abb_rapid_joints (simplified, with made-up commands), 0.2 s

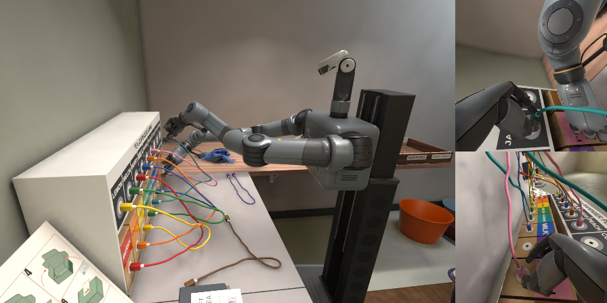R joints 48 48 -38 78 95 -38 -84, 764 -166 89, 71 9 -70, 6 98 19, 13, tips 16 26 123, 25 67 125, 6 44 75, -13 40 66. L joints 87 10 -62 58 44 -46 -6, 747 -169 258, 67 8 -74, -32 93 -18, 1, tips 16 -34 123, 25 -59 124, 6 -45 64, -14 -43 56. Torso joints 554. Base. Camera 481 912 567, -1 -94 -33, -100 1 1
T_ROB_R: MoveAbsJ [47.5,48.5,-37.6,78.1,95.3,-37.7,-84.0], v10, fine, tool0;
T_ROB_R: g_MoveTo 12.6;
T_ROB_R: Set_thumb [16.4,26.1,123.2];
T_ROB_R: Set_index [25.3,66.8,124.9];
T_ROB_R: Set_middle [5.6,43.5,74.5];
T_ROB_R: Set_ring [-13.1,40.1,66.3];
T_ROB_L: MoveAbsJ [87.4,10.1,-62.1,58.1,44.0,-46.1,-6.4], v10, fine, tool0;
T_ROB_L: g_MoveTo 1.5;
T_ROB_L: Set_thumb [16.4,-34.1,123.2];
T_ROB_L: Set_index [24.6,-59.4,124.2];
T_ROB_L: Set_middle [5.6,-44.6,63.6];
T_ROB_L: Set_ring [-13.6,-42.7,56.3];
Set_torso [553.6];
Set_base [0.0,0.0,0.0];

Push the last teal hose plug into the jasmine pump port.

T_ROB_R: g_MoveTo 12.7;
T_ROB_R: Set_thumb [16.6,26.6,123.5];
T_ROB_R: Set_index [26.1,67.3,125.1];
T_ROB_R: Set_middle [5.6,43.8,74.3];
T_ROB_R: Set_ring [-13.3,40.4,66.0];
T_ROB_L: MoveAbsJ [88.3,8.5,-62.1,55.1,43.7,-46.9,-4.8], v60, fine, tool0;
T_ROB_L: g_MoveTo 0.0;
T_ROB_L: Set_thumb [20.4,-50.0,118.0];
T_ROB_L: Set_index [22.7,-42.8,117.3];
T_ROB_L: Set_middle [5.6,-44.7,63.6];
T_ROB_L: Set_ring [-13.4,-42.8,56.2];
